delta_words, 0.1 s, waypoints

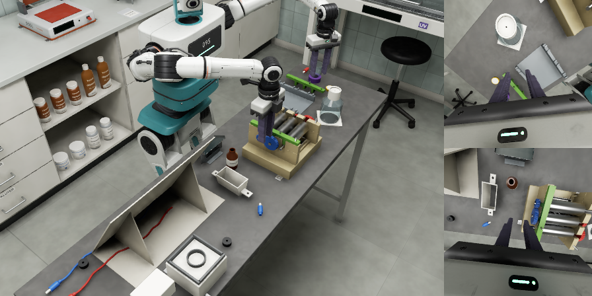R 147 941 1119, 0 100 0, 62 0 79, 30. L 400 958 1552, 1 100 0, -94 0 -35, 42. Base. Camera 1122, 0 66 75, 100 0 0

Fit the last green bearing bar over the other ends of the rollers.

R left 10 down 8 near 16 tipaway 0 L left 4 down 8 away 28 ccw 7 B500500500
